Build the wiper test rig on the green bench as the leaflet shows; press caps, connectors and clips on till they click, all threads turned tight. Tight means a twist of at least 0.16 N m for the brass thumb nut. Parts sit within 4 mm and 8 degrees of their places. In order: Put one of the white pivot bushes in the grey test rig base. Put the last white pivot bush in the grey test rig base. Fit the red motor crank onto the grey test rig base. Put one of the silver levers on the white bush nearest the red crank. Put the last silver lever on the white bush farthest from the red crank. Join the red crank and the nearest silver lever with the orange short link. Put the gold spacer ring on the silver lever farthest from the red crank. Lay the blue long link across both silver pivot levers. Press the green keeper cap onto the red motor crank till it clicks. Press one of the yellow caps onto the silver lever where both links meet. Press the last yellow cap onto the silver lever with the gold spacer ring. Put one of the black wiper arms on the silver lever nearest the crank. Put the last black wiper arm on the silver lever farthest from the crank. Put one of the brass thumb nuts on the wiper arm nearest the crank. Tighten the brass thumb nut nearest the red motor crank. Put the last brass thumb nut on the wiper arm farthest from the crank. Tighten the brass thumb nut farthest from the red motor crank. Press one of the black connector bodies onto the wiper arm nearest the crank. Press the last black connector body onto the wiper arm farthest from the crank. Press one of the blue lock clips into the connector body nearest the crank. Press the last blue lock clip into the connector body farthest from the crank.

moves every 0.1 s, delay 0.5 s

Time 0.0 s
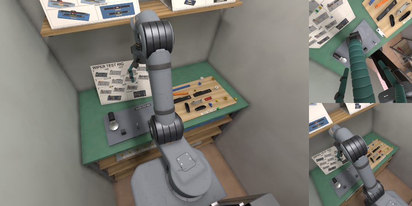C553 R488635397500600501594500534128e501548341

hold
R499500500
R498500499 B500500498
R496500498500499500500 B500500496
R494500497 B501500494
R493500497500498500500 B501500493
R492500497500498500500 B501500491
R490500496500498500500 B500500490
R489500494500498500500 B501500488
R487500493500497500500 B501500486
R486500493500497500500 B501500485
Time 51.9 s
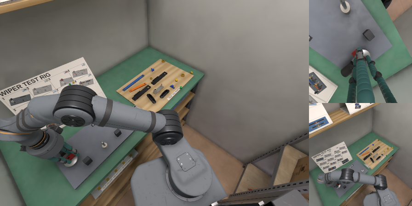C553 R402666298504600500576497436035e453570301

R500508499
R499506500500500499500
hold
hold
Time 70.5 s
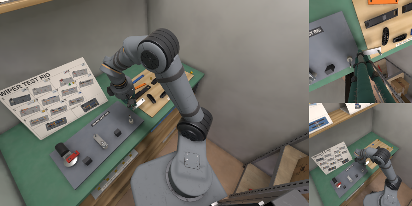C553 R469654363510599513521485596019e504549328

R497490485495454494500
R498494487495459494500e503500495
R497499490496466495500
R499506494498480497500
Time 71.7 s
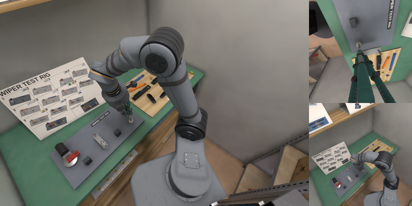C553 R466648347510598514402508518019e506545320

R498506499
R497512498499500500500
R498515498
R499516500
R501515500
R501512500
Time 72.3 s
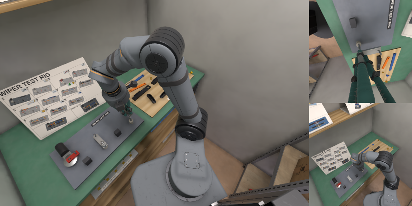C553 R465648348510599514402507518019e505545320

hold
R499501500
hold
hold
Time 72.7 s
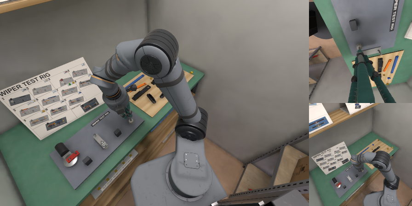C553 R465654347510599513402508518019e502547321

R499508500
R499516500
R499517500
R499514500
R499508500
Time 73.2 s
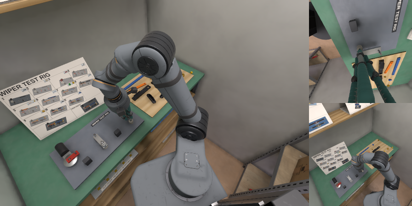C553 R465657347510599513402508518019e501548321

R499503500500500500510
R499503500500500500508
hold
hold
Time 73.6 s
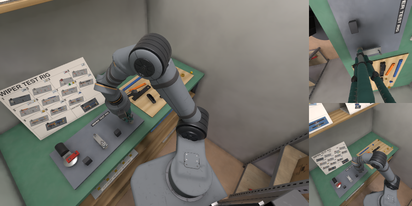C553 R465663347510599513402508518019e497551323

hold
R501500500
hold
hold
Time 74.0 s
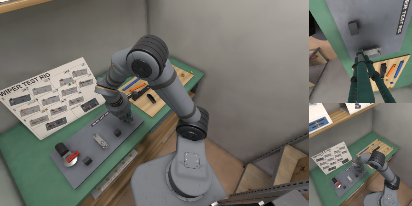C553 R465664347510599513402508518027e497551323

R500493500
R500485501500501500500
R500474505499504501500
R501468513499508502520
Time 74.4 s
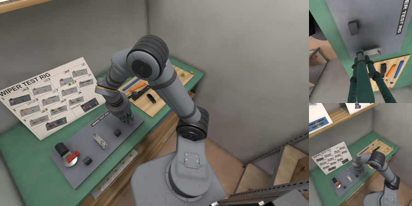C553 R465664347510599513402508518027e497551323

R503476527499512503500
R503488540499514504500
R504499549499515503500
R504504553499515503500
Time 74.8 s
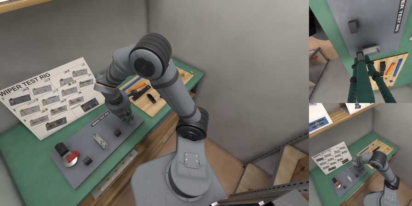C553 R465660347510599513402508519027e499550322

R503506553499514503500
R504505553499514503500
R504505553500514503500
R505505553500514503500
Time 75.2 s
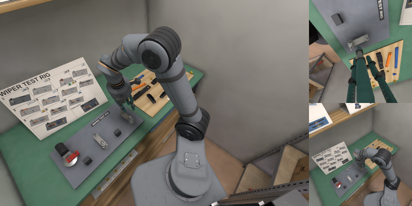C553 R466651364507599509408503539047e504549329

R504505554500515503500
R504505553500515503500
R504506552499514503500
R503507550499513502500
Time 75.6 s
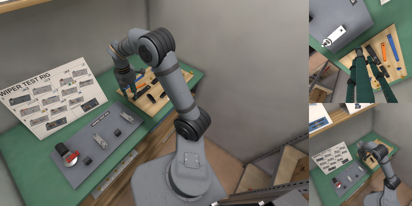C553 R468653387504600505419501558047e501556344

R502514539500510502500
R501521526501507501500
R501519514501504500500
R500513505501501500500
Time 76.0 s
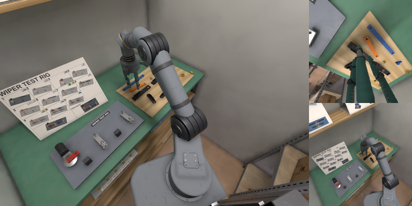C553 R470655410501600501434500575047e499568360

R499507501
hold
hold
hold
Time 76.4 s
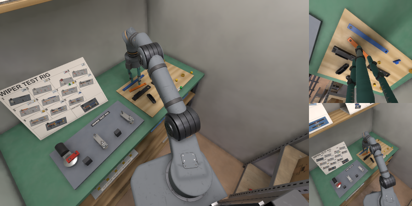C553 R472662422500600500443500582047e496581369

hold
hold
hold
R499506500
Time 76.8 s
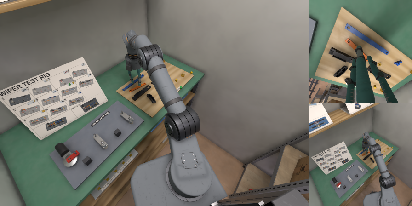C553 R471664422500600501443499582047e496582369

R499512500
R498518500
R498521500
R499518500e502511502
R500512500
R501505501
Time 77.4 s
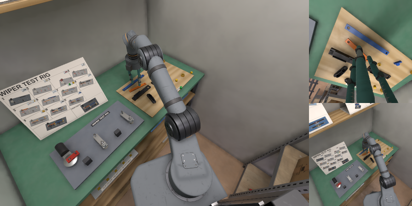C553 R471665422499600501443499582047e496582369

hold
hold
R500500500500500501460
R500500500500500500460
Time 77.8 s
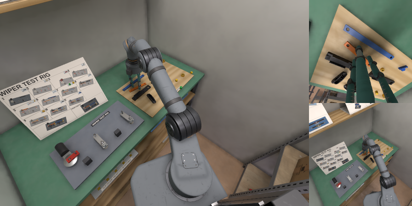C553 R471674422500600501443499582047e496587370

R500500500500500500460
R499500500500500500460
R500500500500500500464
hold
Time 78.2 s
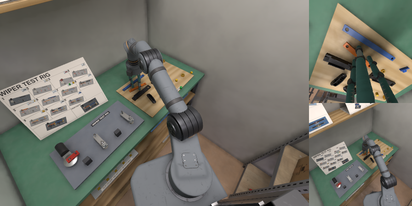C553 R471675422499600501443499582047e497587370

hold
hold
hold
hold
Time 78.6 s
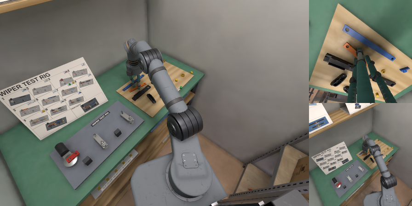C553 R471675422499600501443499582029e496587370

R500492500
R499485497
R493480486500499500500
R486480474500498500500
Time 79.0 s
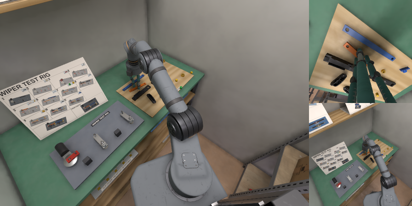C553 R470675422499600501443499582028e496587370

R479484463500497499500
R475490455499496499500
R473493452499496500500
R474493452499497500500
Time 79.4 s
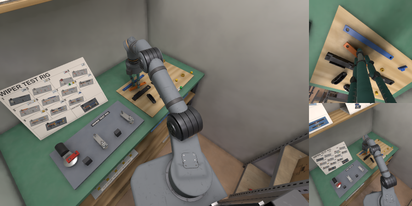C553 R470670421499600501443499582027e497582368

R474493453499497500500
R472493453499497500500
R472493452499497500500
R473493452499496499500
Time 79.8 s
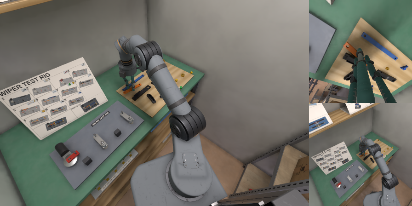C553 R460664404499600501438498579027e493571357

R473493452499496499500
R473493453499496500500
R473493453499497500500
R473493453499497500500
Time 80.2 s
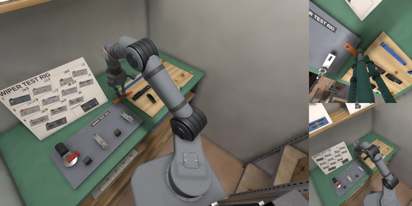C553 R448661383499600501435498576027e488564345

R472493452499496500500
R473493453500496500500
R473493453500497500500
R473493453499497500500e484504478
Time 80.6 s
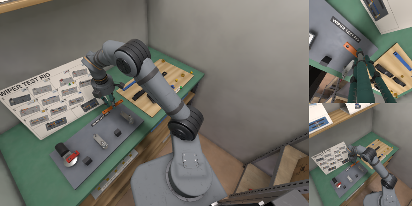C553 R436658363499600501431499572027e482560334

R473493454499496500500e483504478
R475495456499497500500
R479499463500498500500
R485504472500498500500
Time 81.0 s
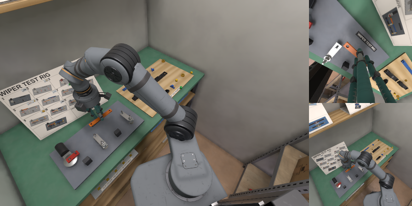C553 R425656344500600500427499569027e476559325

R491508485
R497510495499499501500
R500507499
hold
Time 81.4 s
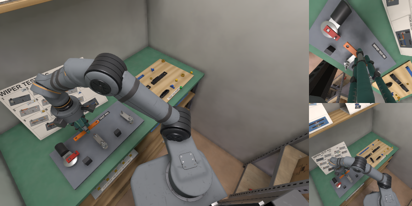C553 R413653322500600500424500565027e467560313

R500500500
hold
hold
hold
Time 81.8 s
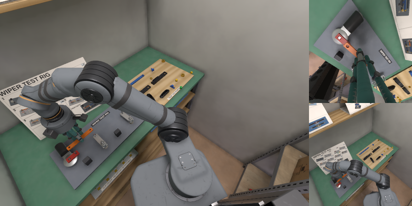C553 R409656316500600500423500564027e464562311

hold
R505504496
R509509493499501499500
R508511494
R504510497
R501506498
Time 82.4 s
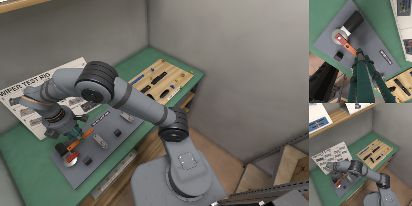C553 R409656316500600499423500564027e464562312

R500503500
R500505500
R500507500
R500505500
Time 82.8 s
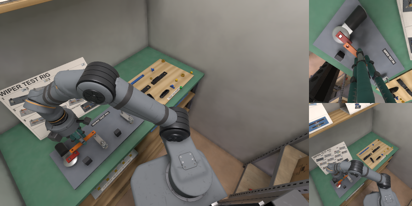C553 R412660314500600499423501564027e465563311

hold
hold
R500503500
R500508500
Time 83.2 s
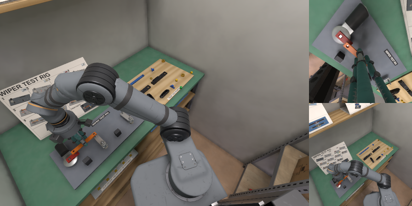C553 R412663314501600498423501564027e464564311

R500509500
R500507500
R500504500
R500502500501500500511
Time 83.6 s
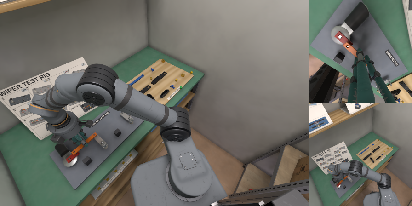C553 R412664314500600498423501564027e464564311

hold
hold
hold
hold
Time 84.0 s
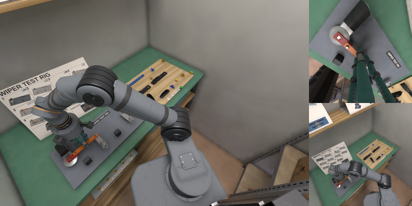C553 R412667314500600498424501564027e463565311

hold
R500493500
R501485502
R506476509500503501500
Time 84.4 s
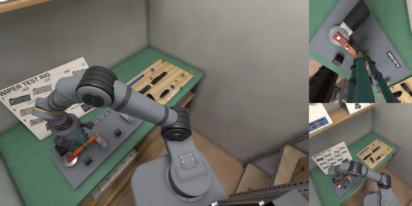C553 R412667314500600499424501564038e464565311

R512473518501507502496
R520481531502509502500
R526492540502511502500
R529498545502511503500
R530500546502511503500
